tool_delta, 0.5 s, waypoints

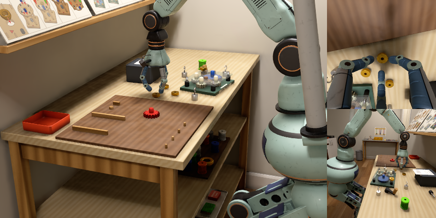R -29 517 1574, 0 100 0, -46 0 89, 40, tips 0 -28 146, 24 14 146, -24 13 147. Base. Camera 554, 0 36 93, 100 1 0

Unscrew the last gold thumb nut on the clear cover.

R417532464500499617501t500499500i501500500m500500500 B500500500
